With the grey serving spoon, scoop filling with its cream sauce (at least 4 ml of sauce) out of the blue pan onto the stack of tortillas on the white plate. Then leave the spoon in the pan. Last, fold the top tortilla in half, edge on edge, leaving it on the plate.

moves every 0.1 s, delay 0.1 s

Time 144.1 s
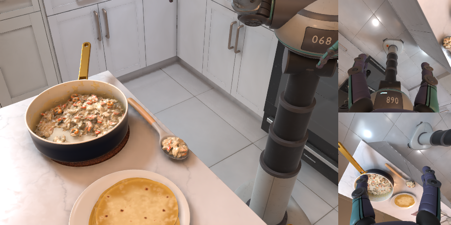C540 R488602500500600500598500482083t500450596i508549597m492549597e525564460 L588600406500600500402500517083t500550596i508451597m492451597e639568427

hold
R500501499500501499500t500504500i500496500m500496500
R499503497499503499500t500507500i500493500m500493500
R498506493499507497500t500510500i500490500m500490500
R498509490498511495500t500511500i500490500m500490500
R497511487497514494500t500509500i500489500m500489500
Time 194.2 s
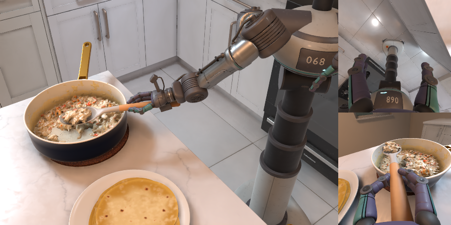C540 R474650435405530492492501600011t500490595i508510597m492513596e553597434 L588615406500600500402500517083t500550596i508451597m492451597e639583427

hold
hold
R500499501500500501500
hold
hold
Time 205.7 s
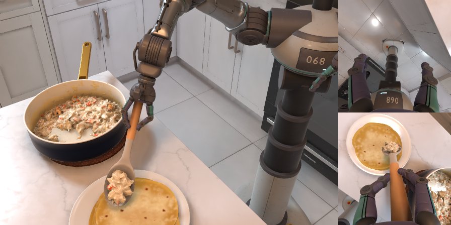C540 R479636402472585456404479521011t500489596i508510597m492513596e511586471 L588615406500600500402500517083t500550596i508451597m492451597e639583427

hold
hold
hold
hold
hold
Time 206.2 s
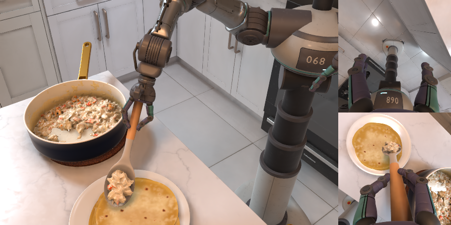C540 R479636402472585456404479521011t500489596i508510597m492513596e511586471 L588615406500600500402500517083t500550596i508451597m492451597e639583427

hold
hold
hold
hold
hold
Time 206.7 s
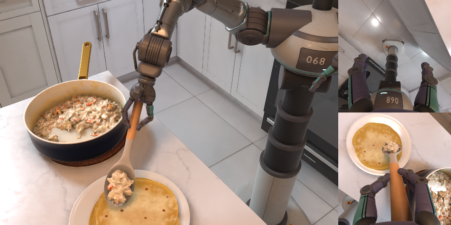C540 R479636402472585456404479521011t500489596i508510597m492513596e511586471 L588615406500600500402500517083t500550596i508451597m492451597e639583427

hold
hold
hold
hold
hold
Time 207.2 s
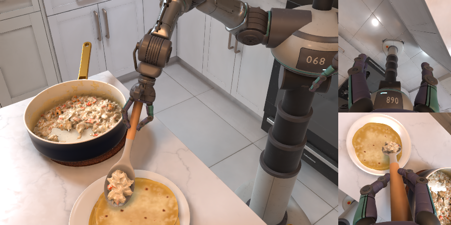C540 R479636402472585456404479521011t500489596i508510597m492513596e511586471 L588615406500600500402500517083t500550596i508451597m492451597e639583427

hold
hold
hold
R501499500501498502500
R501499500502496503500
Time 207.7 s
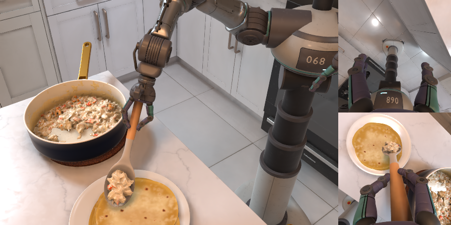C540 R479636402472585456404479521011t500489596i508510597m492513596e511586471 L588615406500600500402500517083t500550596i508451597m492451597e639583427

R500499500502493506500
R500499499503490508500
R500499499504488510500
R500499499504486511500
R500499498504486511500
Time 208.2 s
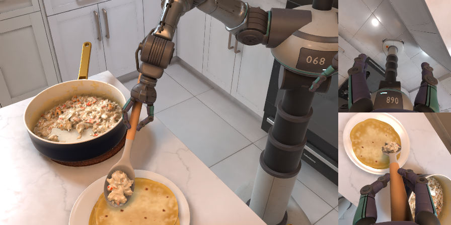C540 R479636402468584456406466505011t500489596i508510597m492513596e512585471 L588615406500600500402500517083t500550596i508451597m492451597e639583427

R500499498505486511500
R500499499505486511500
R500499499504487511500e499501502
R500499499504487511500
R500499499504486511500
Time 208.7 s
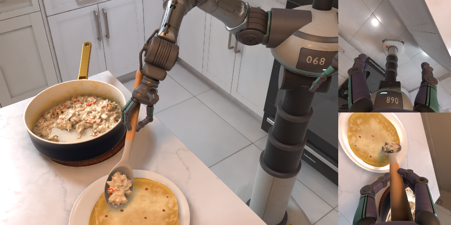C540 R479635401462580453418448478011t500489596i508510597m492513596e512585471 L588615406500600500402500517083t500550596i508451597m492451597e639583427

R500499499504486511500
R500499499504486511500
R500500500504486511500
R499500500504487511500
R499500500504487511500
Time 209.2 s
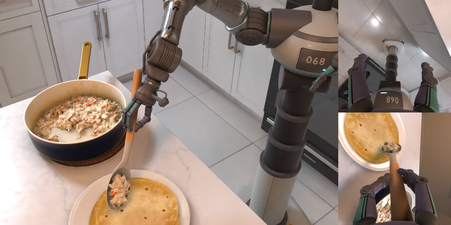C540 R478635400459576449439436454011t500489596i508510597m492513596e512585472 L588615406500600500402500517083t500550596i508451597m492451597e639583427

R500500500504486511500
R500500500503486511500
R499500501503486510500
R499499501503487511500e496502505
R500499500504487511500
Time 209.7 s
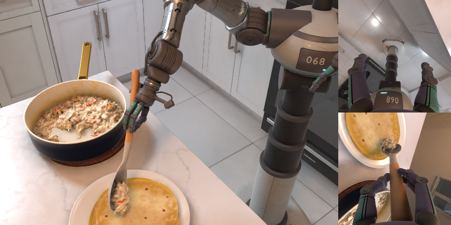C540 R478636400458570443468430437011t500489596i508510597m492513596e512584473 L588615406500600500402500517083t500550596i508451597m492451597e639583427

R500500500504486511500
R499500500503486511500i500477485m500477488
R499500500503487510500
R499500501503489508500
R500500500502492506500
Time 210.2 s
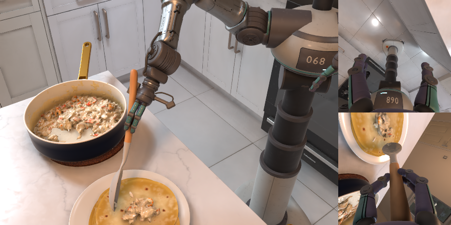C540 R478636400459566437500431428011t500489596i508510596m492513596e510585475 L588615406500600500402500517083t500550596i508451597m492451597e639583427

R500500500502495504500
R500500500501498502500
R500499501500499501500
hold
hold
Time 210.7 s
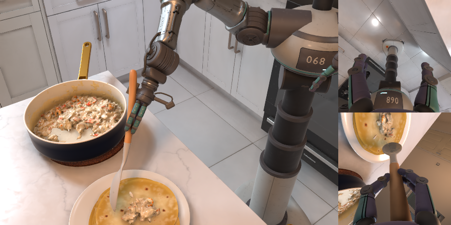C540 R477636400460564435512433427011t500489596i508510596m492513596e510585476 L588615406500600500402500517083t500550596i508451597m492451597e639583427

hold
hold
hold
hold
hold
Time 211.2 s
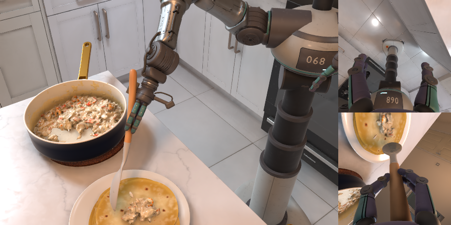C540 R477636400460564435512433427011t500489596i508510596m492513596e510585476 L588615406500600500402500517083t500550596i508451597m492451597e639583427

hold
hold
hold
hold
hold
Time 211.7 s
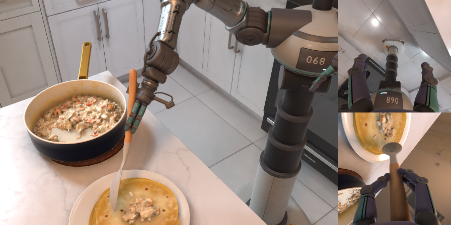C540 R477636400460564435512433427011t500489596i508510596m492513596e510585476 L588615406500600500402500517083t500550596i508451597m492451597e639583427

hold
hold
hold
hold
hold
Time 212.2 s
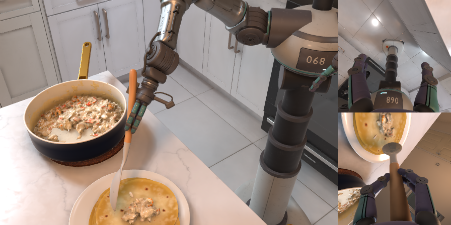C540 R477636400460564435512433427011t500489596i508510596m492513596e510585476 L588615406500600500402500517083t500550596i508451597m492451597e639583427

hold
hold
hold
hold
hold
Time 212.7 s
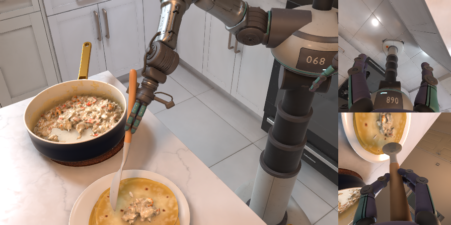C540 R477636400460564435512433427011t500489596i508510596m492513596e510585476 L588615406500600500402500517083t500550596i508451597m492451597e639583427

hold
hold
hold
hold
hold
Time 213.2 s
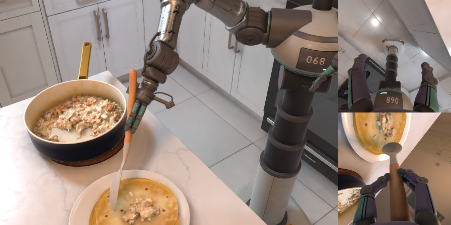C540 R477636400460564435512433427011t500489596i508510596m492513596e510585476 L588615406500600500402500517083t500550596i508451597m492451597e639583427

hold
hold
hold
hold
hold
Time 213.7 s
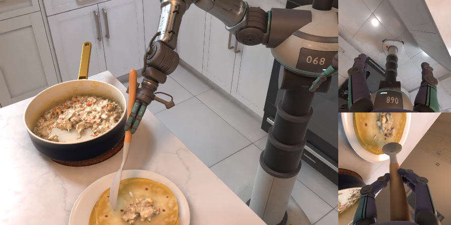C540 R477636400460564435512433427011t500489596i508510596m492513596e510585476 L588615406500600500402500517083t500550596i508451597m492451597e639583427

hold
hold
hold
hold
hold
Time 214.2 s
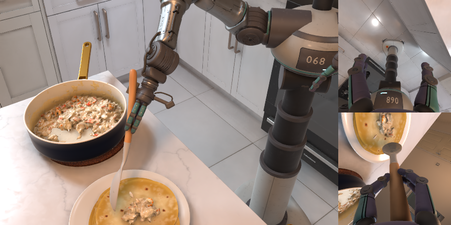C540 R477636400460564435512433427011t500489596i508510596m492513596e510585476 L588615406500600500402500517083t500550596i508451597m492451597e639583427

hold
hold
hold
hold
hold
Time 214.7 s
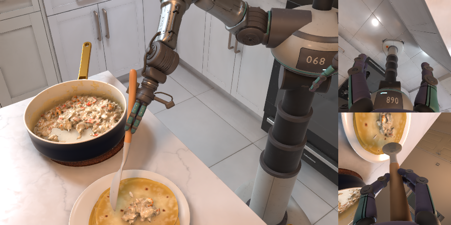C540 R477636400460564435512433427011t500489596i508510596m492513596e510585476 L588615406500600500402500517083t500550596i508451597m492451597e639583427

hold
hold
hold
hold
hold
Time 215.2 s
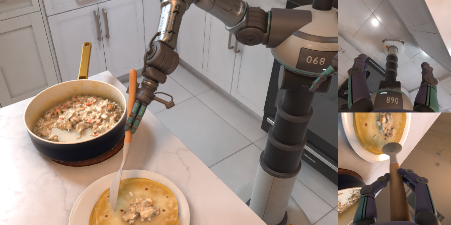C540 R477636400460564435512433427011t500489596i508510596m492513596e510585476 L588615406500600500402500517083t500550596i508451597m492451597e639583427

hold
hold
hold
Re503498497
Re510491491
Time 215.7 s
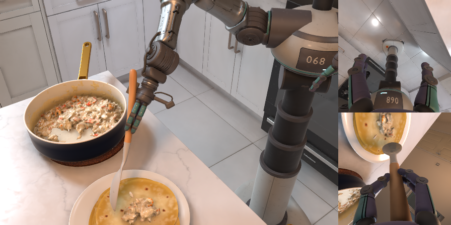C540 R477636400460564435512433427011t500489596i508510596m492513596e510585476 L588615406500600500402500517083t500550596i508451597m492451597e639583427

Re515487486
Re516487485
Re514491486
R500499500499501499500
R501499501498503498500
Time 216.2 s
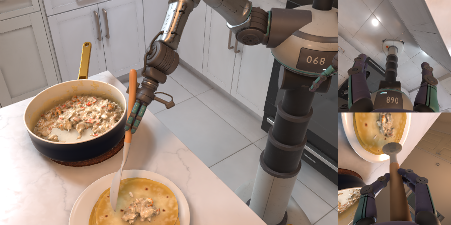C540 R477636400460564435512433427011t500489596i508510596m492513596e517580470 L588615406500600500402500517083t500550596i508451597m492451597e639583427

R502499502497506496500
R503498503496509493500
R503498504494511491500
R503498505493512490500
R504497505492513490500
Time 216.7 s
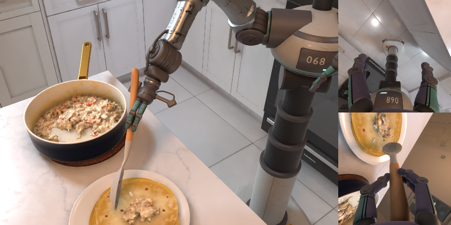C540 R478635401459564435495428431011t500489596i508510596m492512596e524576465 L588615406500600500402500517083t500550596i508451597m492451597e639583427

R504497505492514490500
R504498504493513490500
R504498504493513489500
R504498505492513489500
R504498505492513490500
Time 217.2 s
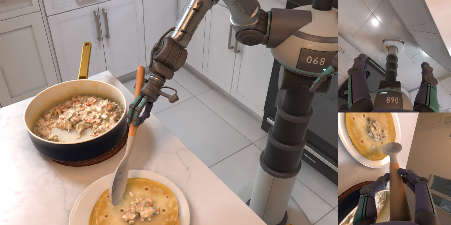C540 R480634403455564437464423447011t500489596i508510596m492512596e530574463 L588615406500600500402500517083t500550596i508451597m492451597e639583427

R504497504493513490500
R504497504493513490500
R504498505492513490500
R504498505492513490500
R503497506492513490500
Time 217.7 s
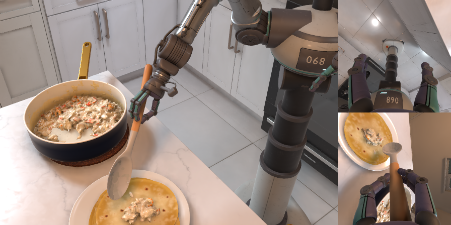C540 R482633406453564440439427470011t500489596i508510596m492512596e534572463 L588615406500600500402500517083t500550596i508451597m492451597e639583427

R501497509492514491500
R500496512491514493500
R499496513491514494500
R498496514491515494500
R498497515491515494500
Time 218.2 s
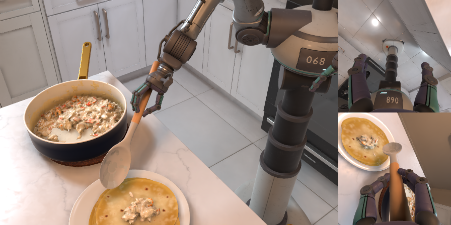C540 R483632411447562442424435500011t500489596i508510596m492512596e538569463 L588615406500600500402500517083t500550596i508451597m492451597e639583427

R498497515491515494500
R498496515491515495500
R498496515491515495500
R498496515491514494500
R498496515491514494500
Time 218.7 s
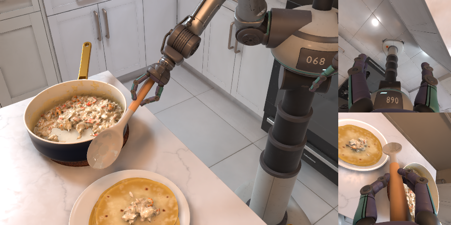C540 R481630419438559448422447533011t500489596i508510596m492512596e543568463 L588615406500600500402500517083t500550596i508451597m492451597e639583427

R497496515491515494500
R498496515491515494500
R498496515491515495500
R498497515491515495500
R498497514490515494500
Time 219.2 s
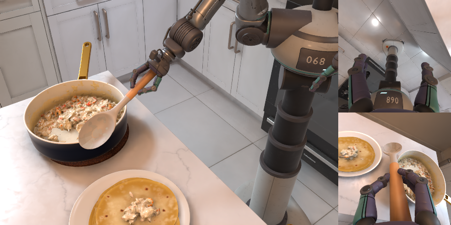C540 R480628428432559456430464562011t500489596i508510596m492512596e546566465 L588615406500600500402500517083t500550596i508451597m492451597e639583427

R497496514491515494500
R497496514491515494500
R497498511492515495500
R496501507493515495500
R495503501495516495500
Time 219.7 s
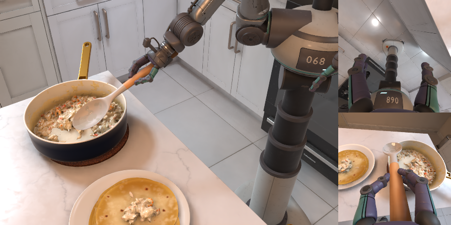C540 R478627435427560467448484584011t500489596i508510596m492512596e548565466 L588615406500600500402500517083t500550596i508451597m492451597e639583427

R494505496497517495500
R493507493498518495500
R492508493498518495500t500525485m500478489
R493508492497517495500
R493507492497517495500
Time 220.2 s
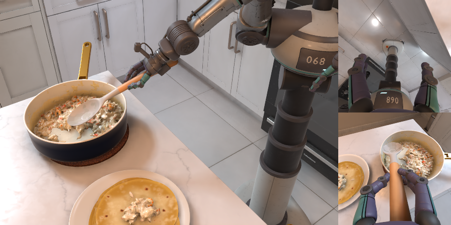C540 R474630433426565487477493597011t500489596i508510596m492513596e551573452 L588615406500600500402500517083t500550596i508451597m492451597e639583427

R492508492498517495500
R492510492498517494500
R492514492499516494500
R492519492499514494500
R493521493499511494500
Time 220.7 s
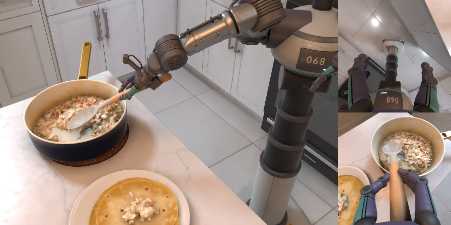C540 R470636429432573507509498600011t500489596i508510596m492513596e550587440 L588615406500600500402500517083t500550596i508451597m492451597e639583427

R494520494499508495500
R496514497500504497500
R498506499
R500501500500500500500
hold
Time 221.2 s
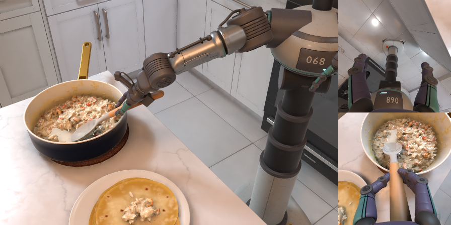C540 R467645426439578515521497598011t500489596i508510596m492513596e544595436 L588615406500600500402500517083t500550596i508451597m492451597e639583427

hold
hold
hold
R499502501
R498506501500501499500
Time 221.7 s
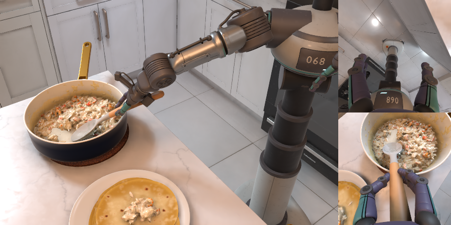C540 R467645427439578515521497598011t500489596i508510596m492513596e544595436 L588615406500600500402500517083t500550596i508451597m492451597e639583427

R498506500
R499503500
hold
hold
hold
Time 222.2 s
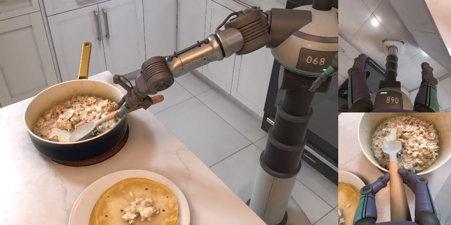C540 R467647427440578516522497598011t500489596i508510596m492513596e543596436 L588615406500600500402500517083t500550596i508451597m492451597e639583427

hold
hold
hold
hold
hold
